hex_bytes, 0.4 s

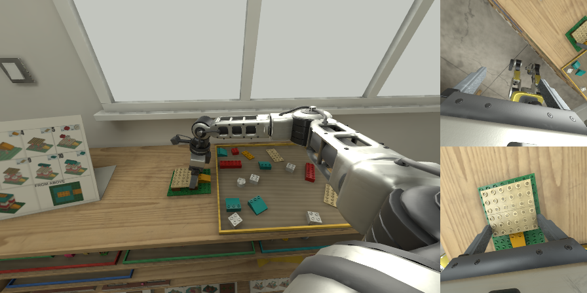R -103 415 404, -25 97 -1, -7 -1 100, 95. L -347 61 41, 0 100 0, 84 0 54, 110. Base. Head -33 35. Camera 459, 0 57 82, 100 0 0

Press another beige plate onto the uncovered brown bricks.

7F480082A80080080002C800800800800800800000800800800800800
